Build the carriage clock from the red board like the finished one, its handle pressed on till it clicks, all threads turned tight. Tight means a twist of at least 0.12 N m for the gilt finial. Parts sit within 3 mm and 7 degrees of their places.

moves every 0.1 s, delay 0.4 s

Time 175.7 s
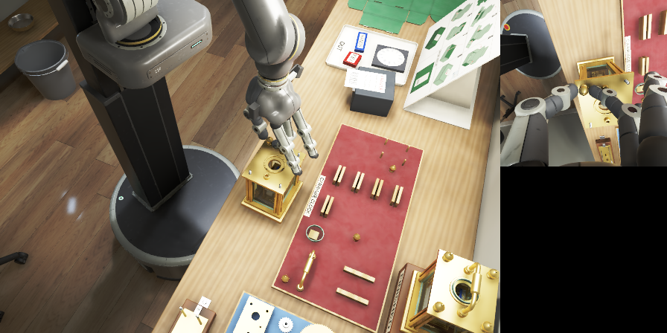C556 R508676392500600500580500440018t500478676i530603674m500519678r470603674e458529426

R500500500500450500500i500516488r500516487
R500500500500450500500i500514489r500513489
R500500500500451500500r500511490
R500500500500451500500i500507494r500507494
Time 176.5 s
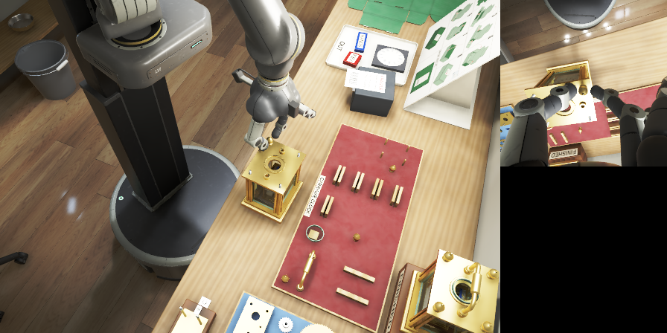C556 R508676392500600500553500585022t500477676i530623658m500522678r470619662e452530418

R500500500500451500500
R500500500500453500500t500504500m500495500
R500500500500468500500t500505500
R500500500500484500500t500505500m500495500
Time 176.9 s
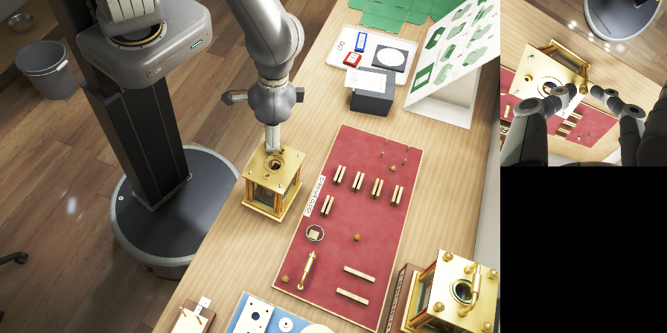C556 R507676391500600500479500598022t500477676i530625657m500522678r470624658e449530414

Rt500505500m500494500
R500500500500499500500t500501500m500498500
Rt500507497i500498501m500488495r500499501
Rt500513494i500495505m500478489r500495504
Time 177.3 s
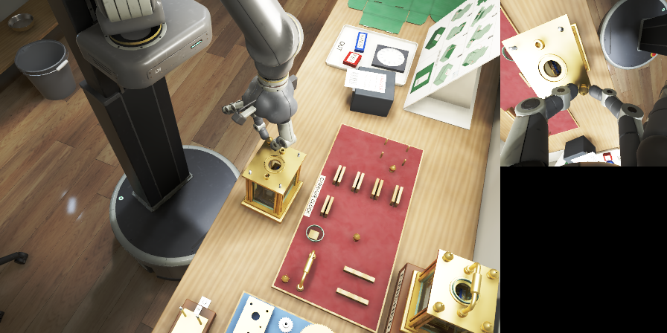C556 R507676391500600500434500575014t500480676i530625657m500518678r470624658e447531411

R500500500500504500500t500519491i500492506m500471485r500492507
R500500500500522500500t500518492i500492506m500473486r500491507
R500499500500541500500t500518492i500492506m500472486r500492506
R500499500500550500500i500492505r500492506
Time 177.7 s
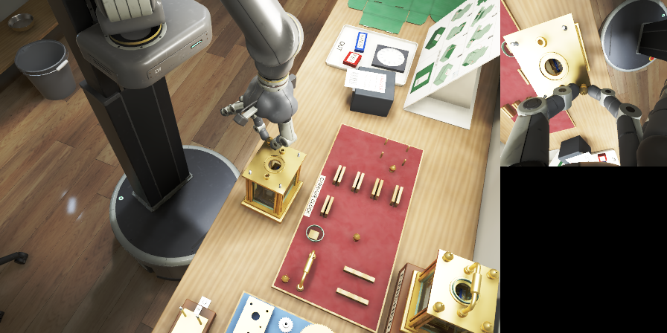C556 R507676391500600500433500574011t500482676i530622659m500516678r470622659e447531411

R500499500500551500500i500492505r500492505
R500499500500551500500i500492505r500492505
R500499500500551500500i500492505r500496503
R500499500500550500500i500492505r500495503
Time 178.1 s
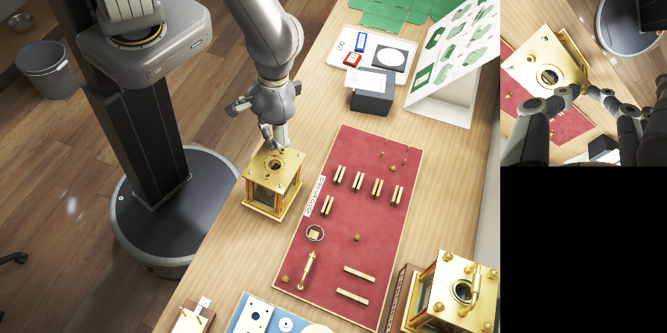C556 R508676391500600500480500598009t500482675i530613666m500515678r470612667e449531414

R500499500500550500500i500492504r500496502
R500499500500551500500i500492504r500501499
R500499500500551501500
R500499500500550500500
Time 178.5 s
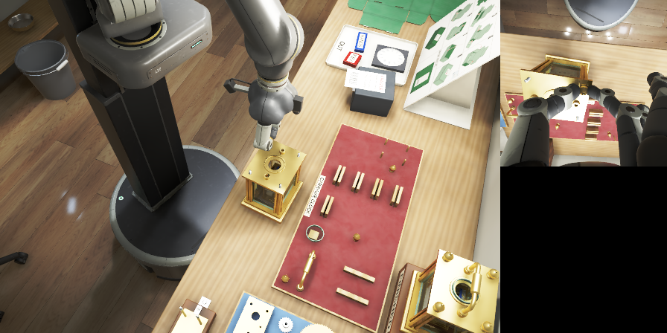C556 R508676391501600500555500583009t500483675i530603672m500515678r470607671e452530418

R500499500500550500500
R500499501500551500500
R500499500500551500500
R500499500500550500500
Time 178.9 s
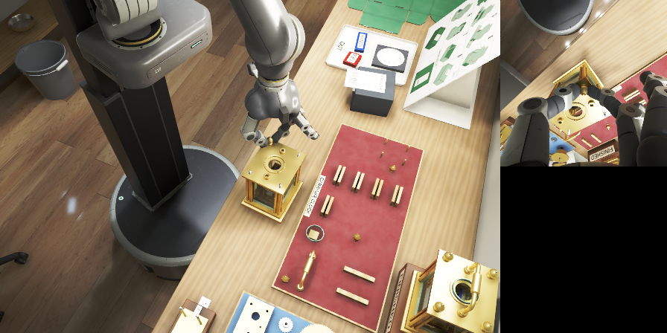C556 R508676391500600500598500520009t500482675i530596676m500515678r470602674e455529422

R500499500500547500500t500514495i500499500m500479491r500504498
R500499500500532500500t500505498m500492497r500501499
R500499500500514500500t500499500i500501500m500501500r500499500
Rt500498500i500501500m500502500r500499501
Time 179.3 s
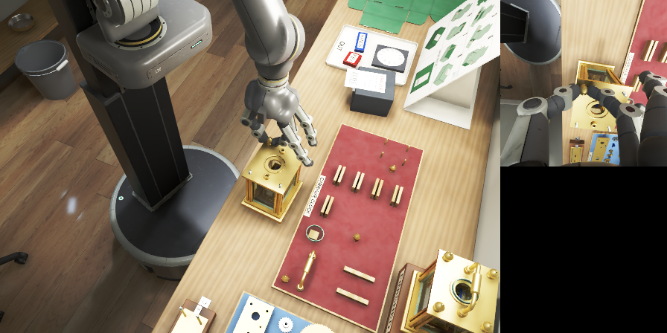C556 R507676391500600500583500444009t500482675i530596676m500515678r470603673e457529426

R500499500500494500500t500497500m500503500r500496502
R500500500500475500500t500497500m500503500r500497502
R500500500500458500500t500497500i500503498r500501500
R500500500500451500500t500498500i500507497m500502500r500505498
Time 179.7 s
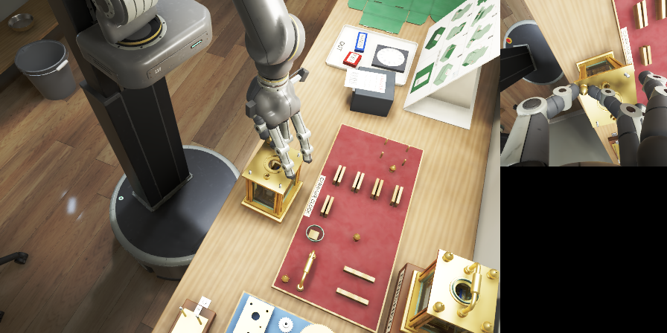C556 R507676391500600500563500422014t500480676i530596676m500517678r470603673e458529427

R500500500500450500500i500516491r500513491
R499500500500450500500t500499500i500516490m500501500r500512491
R500500500500450500500i500516489m500501500r500517487
R500500500500451500500i500514490r500513490
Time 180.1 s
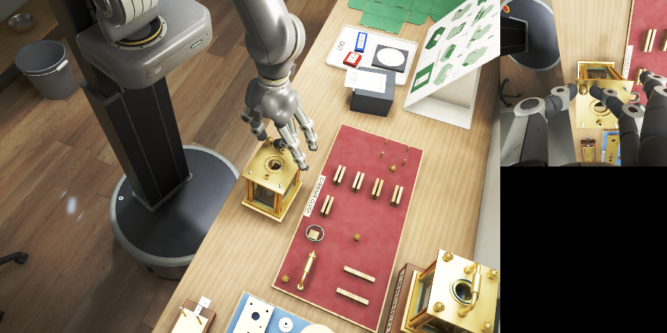C556 R508676391500600500594500466019t500477676i530599674m500520678r470603673e457529425

R500500500500450500500r500509492
R500500500500450500500i500506495
R500500500500451500500r500501499
R500500500500451500500
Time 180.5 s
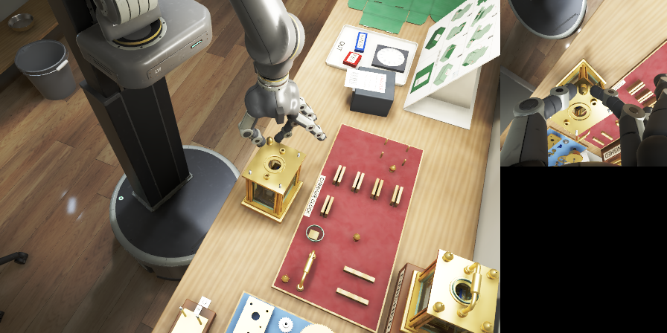C556 R508676391500600500594500533021t500477676i530616664m500521678r470617663e455529422

R500500500500450500500i500503497r500503497
R500500500500450500500i500504496r500504496
R500500500500450500500r500504496
R500500500500451500500i500505496
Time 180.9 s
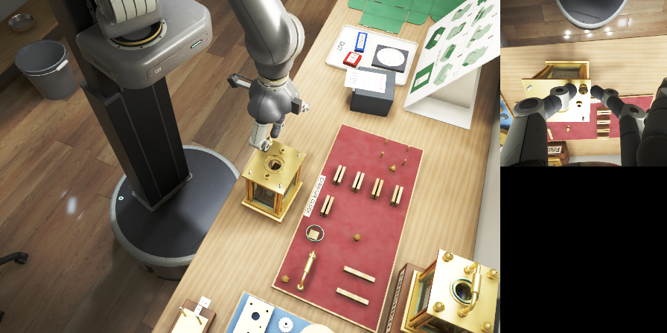C556 R508676392500600500536500593021t500477676i530621660m500521678r470621660e451530417

R500500500500453500500t500504500i500503497m500496500r500504496
R500500500500468500500t500505500m500495500
R500500500500485500500t500505500m500495500
R500500500500494500500t500505500m500495500
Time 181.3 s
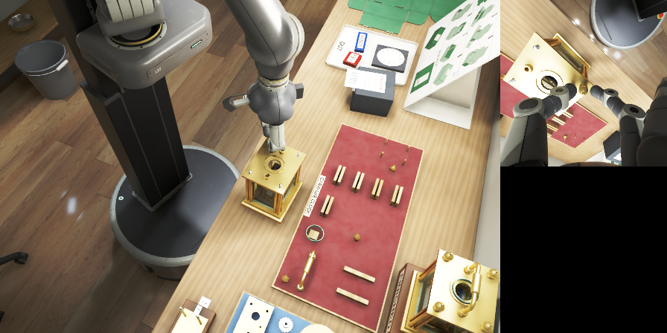C556 R508676392500600500469500595021t500477676i530621660m500521678r470621661e449530414

Rt500501500m500499500
Rt500507497i500497503m500489495r500503497
Rt500513494i500493506m500478490r500499500
R500500500500504500500t500518491i500493506m500471485r500496503
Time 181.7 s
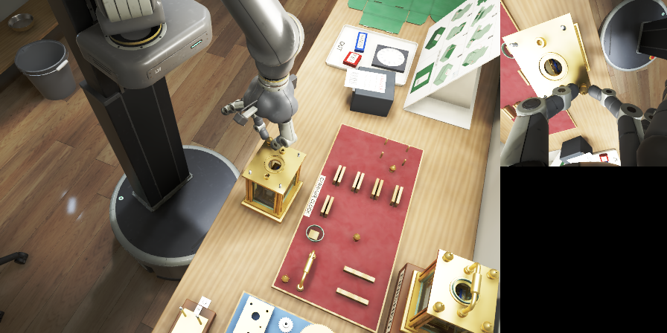C556 R508676392500600500433500575014t500480676i530624657m500517678r470620661e447531411

R500499500500522500500i500492506m500473486r500495504
R500499500500542500500t500518492i500492506m500472486r500496503
R500499500500550500500i500492506r500497502
R500499500500551500500i500492505
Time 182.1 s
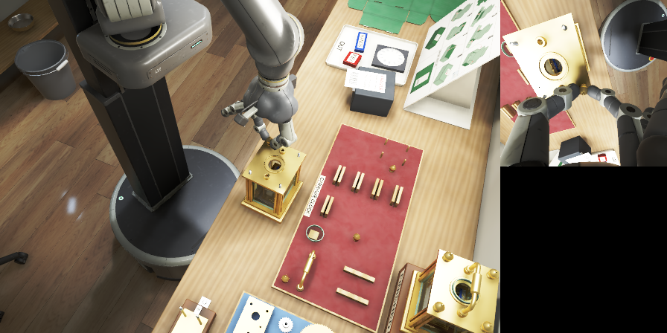C556 R508676391500600500433500575010t500482675i530620661m500515678r470616664e447531411

R500499500500550500500i500492505r500499501
R500499500500550500500i500492505
R500499500500551500500i500492505
R500499501500551500500i500492504
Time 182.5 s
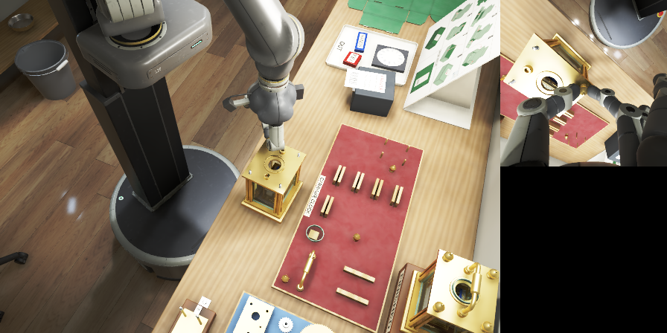C556 R508676391500600501500499600009t500483675i530610668m500515677r470607671e450530415

R500499501500550500500
R500499501500550500500
R500499501500551501500i500496501
R500499501500551501500
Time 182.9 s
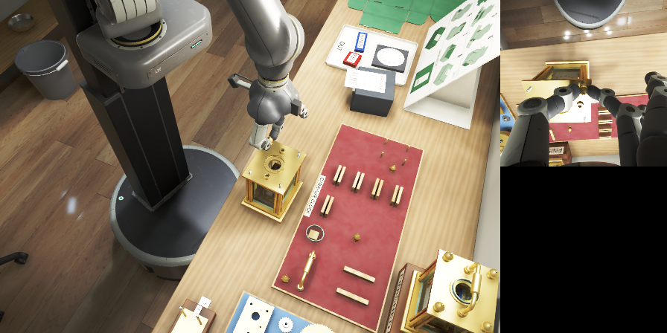C556 R508676391500600500571499570009t500483675i530601674m500515677r470608670e453530419

R500499501500550500500
R500499501500550500500
R500499501500551500500
R500499501500548500500t500513495m500479491
